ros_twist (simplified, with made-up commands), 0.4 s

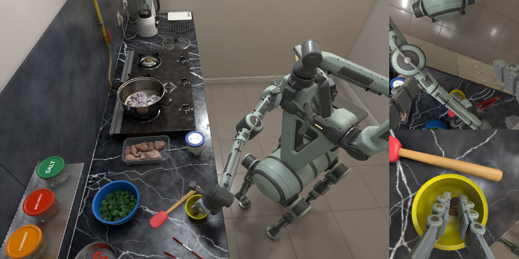R 719 -37 868, 7 -41 -91, -99 -10 -3, 13. L 406 26 1208, 0 0 -100, 0 100 0, 116. Camera 979 292 1786, -40 -53 -74, -80 61 0

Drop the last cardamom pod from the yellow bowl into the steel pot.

right_twist: {linear: {x: -0.003, y: -0.004, z: 0.013}, angular: {x: 0.36, y: 0.05, z: -0.38}}
right_gripper: {position: 0.013}
left_twist: {linear: {x: 0.000, y: 0.000, z: 0.000}, angular: {x: 0.00, y: 0.00, z: 0.00}}
left_gripper: {position: 0.116}
